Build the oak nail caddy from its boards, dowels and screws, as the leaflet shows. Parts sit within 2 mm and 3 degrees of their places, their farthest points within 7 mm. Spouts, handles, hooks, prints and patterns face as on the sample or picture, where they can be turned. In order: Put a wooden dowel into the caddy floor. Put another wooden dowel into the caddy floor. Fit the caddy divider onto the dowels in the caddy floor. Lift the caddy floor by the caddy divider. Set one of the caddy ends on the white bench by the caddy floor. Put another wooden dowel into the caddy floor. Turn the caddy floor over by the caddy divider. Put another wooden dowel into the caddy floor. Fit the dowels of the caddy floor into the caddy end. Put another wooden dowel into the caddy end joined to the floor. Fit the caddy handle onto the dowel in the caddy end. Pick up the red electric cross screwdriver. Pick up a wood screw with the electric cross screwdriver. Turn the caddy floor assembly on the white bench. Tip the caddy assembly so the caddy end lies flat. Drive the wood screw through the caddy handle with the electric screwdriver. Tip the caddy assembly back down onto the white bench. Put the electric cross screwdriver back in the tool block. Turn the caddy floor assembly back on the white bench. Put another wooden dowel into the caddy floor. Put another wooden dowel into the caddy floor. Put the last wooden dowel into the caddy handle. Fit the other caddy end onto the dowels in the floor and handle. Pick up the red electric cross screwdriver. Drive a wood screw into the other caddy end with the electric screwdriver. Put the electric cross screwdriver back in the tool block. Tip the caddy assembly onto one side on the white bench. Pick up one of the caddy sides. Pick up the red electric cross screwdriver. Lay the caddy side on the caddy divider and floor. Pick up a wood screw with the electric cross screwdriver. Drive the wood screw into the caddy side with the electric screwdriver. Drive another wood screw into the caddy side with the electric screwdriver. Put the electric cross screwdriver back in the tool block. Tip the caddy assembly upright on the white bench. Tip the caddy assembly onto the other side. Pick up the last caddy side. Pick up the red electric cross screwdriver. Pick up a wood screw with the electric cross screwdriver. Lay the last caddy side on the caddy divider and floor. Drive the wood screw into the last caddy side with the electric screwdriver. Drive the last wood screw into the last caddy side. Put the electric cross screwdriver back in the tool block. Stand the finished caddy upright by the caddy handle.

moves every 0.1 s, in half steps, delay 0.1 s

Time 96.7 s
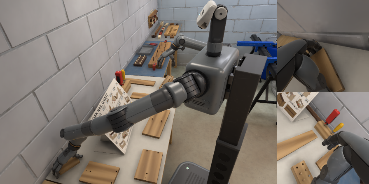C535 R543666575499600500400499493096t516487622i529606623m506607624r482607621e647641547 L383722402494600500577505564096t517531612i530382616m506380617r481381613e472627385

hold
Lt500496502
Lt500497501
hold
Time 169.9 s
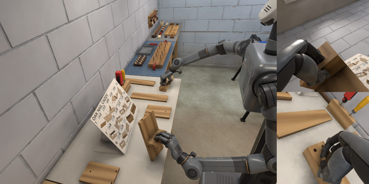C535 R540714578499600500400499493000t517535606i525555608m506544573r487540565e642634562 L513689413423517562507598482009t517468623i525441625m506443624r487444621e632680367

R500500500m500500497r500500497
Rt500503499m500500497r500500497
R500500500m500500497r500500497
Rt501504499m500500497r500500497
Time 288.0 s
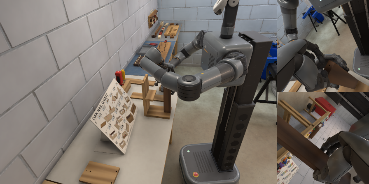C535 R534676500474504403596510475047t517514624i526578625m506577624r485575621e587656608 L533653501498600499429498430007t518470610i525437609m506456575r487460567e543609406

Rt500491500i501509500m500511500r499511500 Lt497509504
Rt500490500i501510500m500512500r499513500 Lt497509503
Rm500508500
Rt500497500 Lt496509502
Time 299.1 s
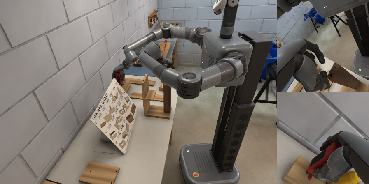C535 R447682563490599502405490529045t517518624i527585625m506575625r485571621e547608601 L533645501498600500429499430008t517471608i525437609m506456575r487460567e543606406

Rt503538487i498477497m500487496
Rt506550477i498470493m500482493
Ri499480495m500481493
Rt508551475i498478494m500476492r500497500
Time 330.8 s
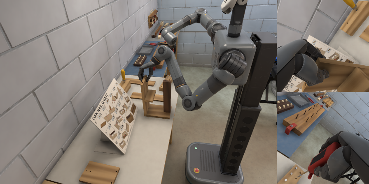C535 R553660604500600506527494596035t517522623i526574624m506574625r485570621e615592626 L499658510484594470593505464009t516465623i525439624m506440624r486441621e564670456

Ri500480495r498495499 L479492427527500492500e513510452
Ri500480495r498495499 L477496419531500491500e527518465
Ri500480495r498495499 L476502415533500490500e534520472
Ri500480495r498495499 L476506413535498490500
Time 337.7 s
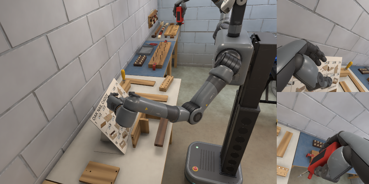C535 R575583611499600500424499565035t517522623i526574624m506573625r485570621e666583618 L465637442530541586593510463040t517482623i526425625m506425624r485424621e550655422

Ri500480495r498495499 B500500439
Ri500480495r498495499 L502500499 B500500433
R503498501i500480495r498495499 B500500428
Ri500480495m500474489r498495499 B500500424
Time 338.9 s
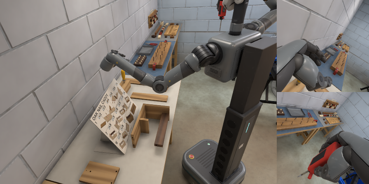C535 R658583625499600501480499598035t517522623i526574624m506573625r485570621e731583577 L467637560576541550551510414040t517482623i526425625m506425624r485424621e522655488

Ri500480495r498495499 B500500432
Ri500480495r498495499 B499500438
Ri500480495r498495499 B499500444
Ri500480495r498495499 B500500451
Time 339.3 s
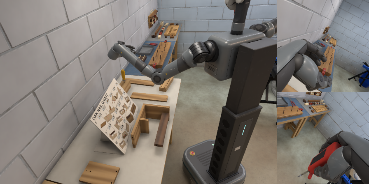C535 R683583619499600501500499600035t517522623i526574624m506573625r485570621e746583556 L483637593585541534532510406040t517482623i526425625m506425624r485424621e522655513

Ri500480495r498495499 L498500495 B500500458
R496498501i500480495r498495499 L497500497 B500500467
Ri500480495r498495499 B500500475
Ri500480495r498495499 B500500484
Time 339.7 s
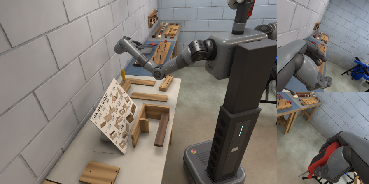C535 R698583612499600501513499599035t517522623i526574624m506573625r485570621e753583539 L496637611588541522520510403040t517482623i526425625m506425624r485424621e526655529

Ri500480495r498495499 L497500497 B500500492
Ri500480495r498495499 B494500498
Ri500480495r498495499 B481500500
R499496494i500480495r498495499 B466500500
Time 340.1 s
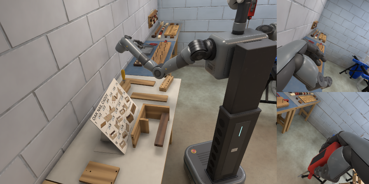C535 R700584610500600500514500599035t517522623i526574624m506573625r485570621e754583534 L498638611589541521519509402040t517482623i526425625m506425624r485424621e527655527

Ri500480495r498495499 B454500500
Ri500480495r498495499 B447500499
Ri500480495r498495499 B447500499
Ri500480495r498495499 B453500498
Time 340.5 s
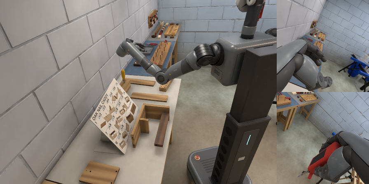C535 R704583589500600501514499599035t517522623i526574624m506573625r485570621e758582519 L502636590588541521519510402040t517482623i526425625m506425624r485424621e530655512

Ri500480495r498495499 B465500499
Ri500480495r498495499 B481500499
Ri500480495r498495499 B495500501
Ri500480495r498495499 B501500507
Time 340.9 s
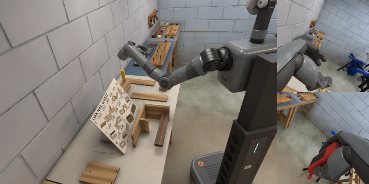C535 R707583575500600502515498599035t517522623i526574624m506573625r485570621e761583503 L505636578588541521519510402040t517482623i526425625m506425624r485424621e534655497

Ri500480495r498495499 B501500516
Ri500480495r498495499 L498500498 B500500526
Ri500480495r498495499 L496496489 B500500533
R496494491i500480495r498495499 B500500539
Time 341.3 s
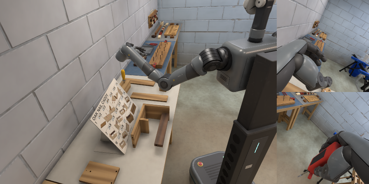C535 R700583581499600501508499600035t517522623i526574624m506573625r485570621e758583511 L498637570587541527525510404040t517482623i526425625m506425624r485424621e531655490

Ri500480495r498495499 B500500545
Ri500480495r498495499 L499502502 B500500551
Ri500480495r498495499 L499502502 B500500557
Ri500480495r498495499 L499500497 B500500562
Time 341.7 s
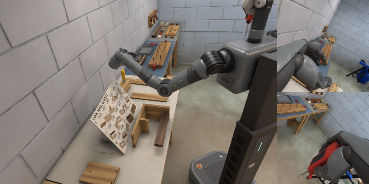C535 R684583587499600501495499600035t517522623i526574624m506573625r485570621e753582523 L485637550583541538537510408040t517482623i526425625m506425624r485424621e529655477

R498496495i500480495r498495499 B500500567
Ri500480495r498495499 B500500571
Ri500480495r498495499 L499500497 B500500575
Ri500480495r498495499 B500500578
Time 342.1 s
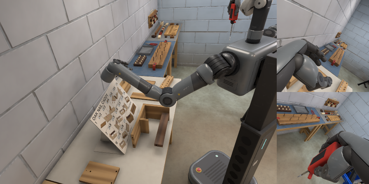C535 R654583592499600501472499596035t517522623i526574624m506573625r485570621e734582549 L470637510572541556558510419040t517482623i526425625m506425624r485424621e530655447

Ri500480495r498495499 B500500581
Ri500480495r498495499 L500500497 B500500583
R500496497i500480495r498495499 B500500583
Ri500480495r498495499 B500500583
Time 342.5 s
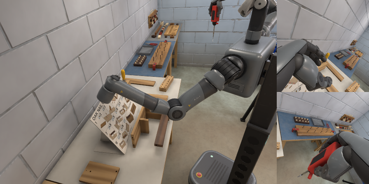C535 R622583591499600501449499586035t517522623i526574624m506573625r485570621e710582568 L464637465556541572576510436040t517482623i526425625m506425624r485424621e537655420

Ri500480495r498495499 B500500583
R502498499i500480495r498495499 B500500582
Ri500480495r498495499 B500500580
Ri500480495r498495499 B500500577
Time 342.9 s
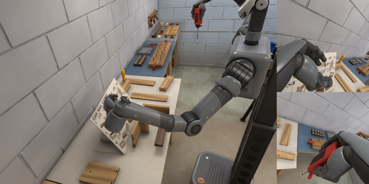C535 R591583581499600500430499571035t517522623i526574624m506573625r485570621e682582581 L469637421536541584589510456040t517482623i526425625m506425624r485424621e552655395

Ri500480495r498495499 B500500574
Ri500480495r498495499 B500500569
Ri500480495r498495499 B500500564
Ri500480495r498495499 L501498502 B500500558
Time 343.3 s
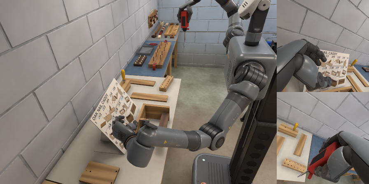C535 R570583569499600500417499556035t517522623i526574624m506573625r485570621e662582586 L480637388520541589596510474040t517482623i526425625m506425624r485424621e564655380

Ri500480495r498495499 B500500553
R502498502i500480495r498495499 B501500547
Ri500480495r498495499 L502500502 B501500540
Ri500480495r498495499 L500500502 B500500533
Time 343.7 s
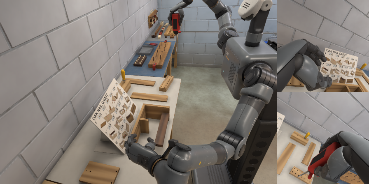C535 R553583555499600500409499541035t517522623i526574624m506573625r485570621e638582587 L495637361504541591599510491040t517482623i526425625m506425624r485424621e582655366

R502498502i500480495r498495499 B499500526
Ri500480495r498495499 B500500518
R506496502i500480495r498495499 L500498502 B500500510
R502498502i500480495r498495499
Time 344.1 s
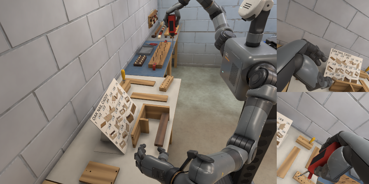C535 R548583549499600500407499536035t517522623i526574624m506573625r485570621e631582586 L502637353499541591599510497040t517482623i526425625m506425624r485424621e588655363

Ri500480495r498495499
Ri500480495r498495499
Ri500480495r498495499 L502500500
Ri500480495r498495499
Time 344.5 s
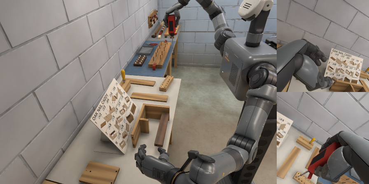C535 R548583549499600500407499536035t517522623i526574624m506573625r485570621e631583586 L502637353499541591599510497040t517482623i526425625m506425624r485424621e588655363

Ri500480495r498495499
Ri500480495r498495499
Ri500480495r498495499
Ri500480495r498495499
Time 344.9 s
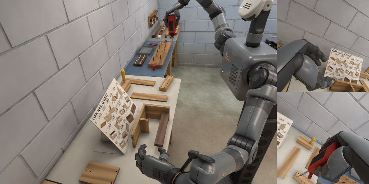C535 R548583549499600500407499536035t517522623i526574624m506573625r485570621e631583586 L502637353499541591599510497040t517482623i526425625m506425624r485424621e588655363

Ri500480495r498495499
Ri500480495r498495499 L502500502
Ri500480495r498495499 L502504510498504502500
Ri500480495r498495499 L502508522496508506500
Ri500480495r498495499 L503514544494514510500
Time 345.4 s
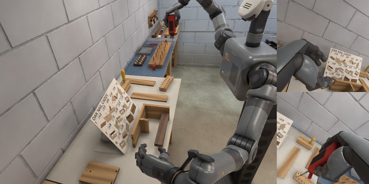C535 R548583549499600500407499536035t517522623i526574624m506573625r485570621e631583586 L502638355500543590599512494040t517482623i526425625m506425624r485424621e588656364

Ri500480495r498495499 L505520562490520514500
Ri500480495r498495499 L507524576488526516500e514518508
Ri500480495r498495499 L507526582486528518500e516518508
Ri500480495r498495499 L509528584486528520500
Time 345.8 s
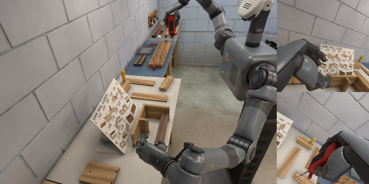C535 R548583549499600500407499536035t517522623i526574624m506573625r485570621e631583586 L504643371511551585594522475040t517482623i526425625m506425624r485424621e590660367

Ri500480495r498494499 L509528586486530520500
Ri500480495r498494499 L509528586486530518500
Ri500480495r498494499 L507528584486528518500
Ri500480495r498494498 L509528584486528518500e506508506
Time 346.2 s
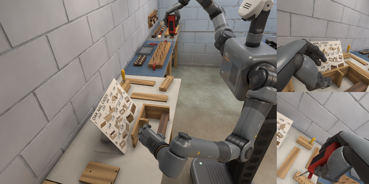C535 R548583549499600500407499536035t517522623i526574624m506573625r485570621e631583586 L506650390520562576582531452040t517482623i526425625m506425624r485424621e590665373

Ri500480495r498494498 L509526586486528518500e506504502
Ri500480495r498494498 L509526584486528520500
Ri500480495r498495499 L509528586488530520500
Ri500480495r498495499 L509528586488530518500
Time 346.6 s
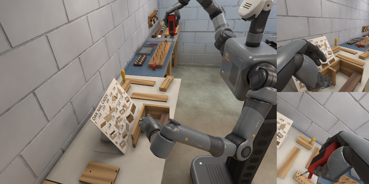C535 R548583549499600500407499536035t517522623i526574624m506573625r485570621e631582586 L508657408525573563564536432040t517482623i526425625m506425624r485424621e590666375

Ri500480495r498495499 L509528586486528518500
Ri500480495r498495499 L509526586486528520500
Ri500480495r498495499 L511526586486528520500
Ri500480495r498495499 L511528586486528520500
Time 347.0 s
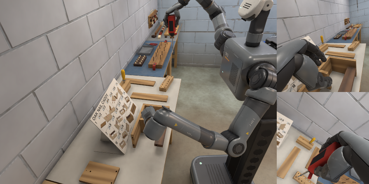C535 R548583549499600500407499536035t517522623i526574624m506573625r485570621e631582586 L510662425527582551545536418040t517482623i526425625m506425624r485424621e587667379

Ri500480495r498495499 L511528586486528518500
Ri500480495r498495499 L511528586486528518500
Ri500480495r498495499 L511526586486528520500
Ri500480495r498495499 L511528586486528520500
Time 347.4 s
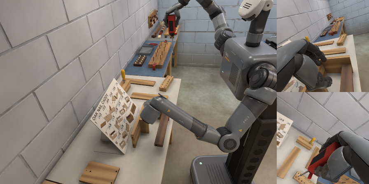C535 R548583549499600500407499536035t517522623i526574624m506573625r485570621e631582586 L512669443524590536521531407040t517482623i526425625m506425624r485424621e583667385

Ri500480495r498495499 L511528586486528520500
Ri500480495r498495499 L511528586486528520500
Ri500480495r498495499 L511528586488528520500
Ri500480495r498494499 L513528586488528518500
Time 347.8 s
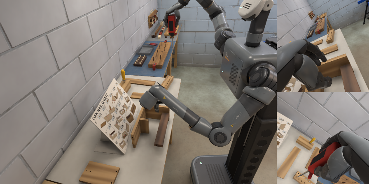C535 R548583549499600500407499536035t517522623i526574624m506573625r485570621e631582586 L514676462516596521495522403040t517482623i526425625m506425624r485424621e578666392

Ri500480495r498494499 L513528584486526518500
Ri500480495r498494499 L511532578488524518500
Ri500480495r498494498 L511538566490522516500
Ri500480495r498494498 L509540548492516512500e488492520
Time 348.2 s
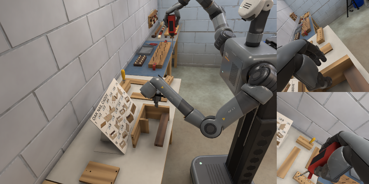C535 R548583550499600500407499536035t517522623i526574624m506573625r485570621e631582586 L516684481505600509472510405040t517482623i526425625m506425624r485424621e572662403

Ri500480495r498494498 L507538530496510508500e490492504
Ri500480495r498495499 L502530512e498496498
Ri500480495r498495499 L500518502
Ri500480495r498495499 L502508498
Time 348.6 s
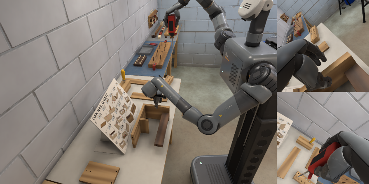C535 R548583549499600500407499536035t517522623i526574624m506573625r485570621e631582586 L517691485502600506467507406040t517482623i526425625m506425624r485424621e571661404

Ri500480495r498495499
Ri500480495r498495499
Ri500480495r498495499
Ri500480495r498495499 L500500500
Ri500480495r498495499 L500504500
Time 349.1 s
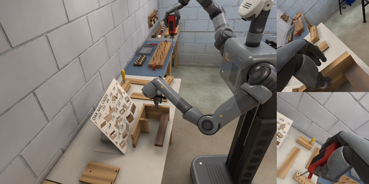C535 R548583549499600500407499536035t517522623i526574624m506573625r485570621e631582586 L517691485502600507467507406040t517482623i526425625m506425624r485424621e571661404

Ri500480495r498495499 L500508500
Ri500480495r498495499 L500518502
Ri500480495r498495499 L500524504
Ri500480495r498494499 L500528504
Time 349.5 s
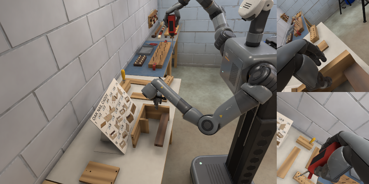C535 R548583549499600500407499536035t517522623i526574624m506573625r485570621e631582586 L517694486502600507467507406040t517482623i526425625m506425624r485424621e572662404

Rt505550475i500480495r498494499 L500526502
Ri500480495r498494499 L500520500
Ri500480495r498494498 L500514500
Rt506550475i500480495r498494498 L502508500
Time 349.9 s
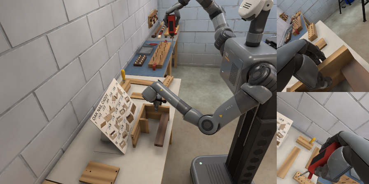C535 R548583549499600500407499536035t516522623i526574624m506574625r485570621e632582586 L517699486502600507467507406040t517482623i526425625m506425624r485424621e572663405

Ri500480495r498494498 L502504500
Ri500480495r498495499
Ri500480495r498495499 L500500498
Ri500480495r498495499
Ri500480495r498494499
Ri500480495r498494499 Lt500496500i500504500m500504500r500504500
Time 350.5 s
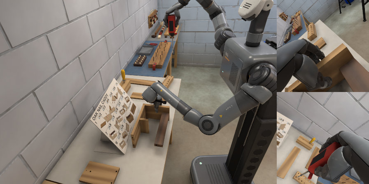C535 R548583549499600500407499536035t516522623i526574624m506574625r485570621e632582586 L517700486502600507467507406040t517482623i526425625m506425624r485424621e572663405

Ri500480495r498494499 Lt500495500i500505500m500505500r500505500
Ri500480495r498494498 Lt500495500r500505500
Ri500480495r498494498 Lt500496500i500505500m500505500r500506500
Ri500480495r498494498 Lt500496500i500505500m500505500r500506500
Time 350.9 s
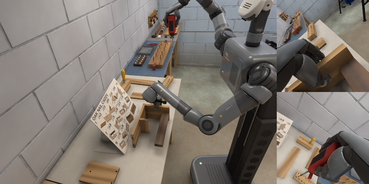C535 R548583549499600500407499536035t516522623i526574624m506574625r485570621e632582586 L517700486502600507467507406029t517476623i526430625m506430624r485430621e572663405

Ri500480495r498495499 Li500505500m500505500r501506500
Ri500480495r498495499 Lt500496500i500505500m500505500r501506500
Ri500480495r498495499 Lt500496500i500505500m500505500r501506500
Rt507550475i500480495r498495499 Lt500496500i500505500m500505500r501506500
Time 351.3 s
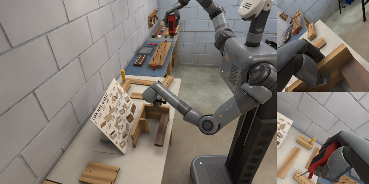C535 R548583549499600500407499536035t516522623i526574624m506574625r485570621e632582586 L517700486502600507467507406020t517473623i525436625m506436624r486437621e572663405

Ri500480495r498495499 Lt500496500i500505500m500505500r501506500
Ri500480495r498495499 Lt500496500i500501500m500505500r501506500
Ri500480495r498495499 Lt500496500i500499500m500499500r500500499
Ri500480495r498495499 Lt501487496i499509497m500504498r500504498
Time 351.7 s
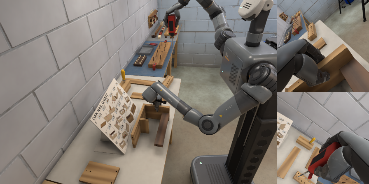C535 R548583550499600500407499536035t517522623i526574624m506574625r485570621e632582586 L517700486502600507467507406014t517470624i525438625m506440625r486442622e572663405

Ri500480495r498495499 Lt504468486i498520492m500509495r501507497
Ri500480495r498495499 Lt507454472i498529485m500516492r501508497
Ri500480495r498495499 Lt508453471i498529485r501509496
Ri500480495r498495499 Li498530484m500516492
Ri500480495r498495499 Lt508454471i498530485
Ri500480495r498495499
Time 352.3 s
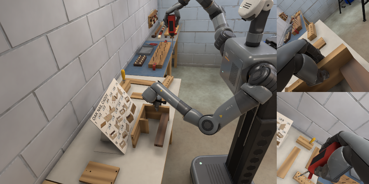C535 R548583549499600500407499536035t517522623i526574624m506574625r485570621e631582586 L517700486502600507467507406009t516466623i525440624m506441624r486442621e572663405

Ri500480495r498495499
Ri500480495r498495499
Ri500480495r498495499
Ri500480495r498495499
Ri500480495r498495499
Ri500480495r498495499
Ri500480495r498495499
Ri500480495r498495499
Ri500480495r498495499
Ri500480495r498495499
Ri500480495r498495499 L502496500
Ri500480495r498495499 L502492502502500498500
Ri500480495r498495499 L502482504508500498500
Ri500480495r498495499 L502468506512500498500
Ri500480495r498495499 L504458508516500496500
